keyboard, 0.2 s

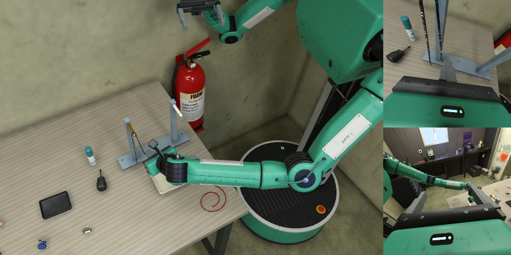R 48 670 923, 23 19 -95, -97 -4 -24, 110. L -137 1050 681, -51 56 65, 78 0 62, 0. Camera 2002, 1 80 61, 100 -1 0

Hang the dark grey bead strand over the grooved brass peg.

L> a8 f4 s4
